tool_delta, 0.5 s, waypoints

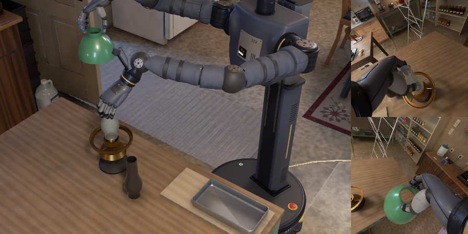R -316 867 1639, 2 95 -31, -100 0 -6, 52, tips 16 12 124, 21 80 125, 4 80 125, -12 73 122, -28 75 109. L -243 1019 1338, -23 95 22, 68 -1 73, 32, tips 15 -22 124, 21 -68 126, 4 -71 125, -12 -63 122, -28 -65 110. Camera 1288, 0 62 79, 100 0 0

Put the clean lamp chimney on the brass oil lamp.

R500499499500500500485t501529494i500482497m501487496r500500500l500500500 L497499510500500500485t502480495i499513497m500506498r500500500
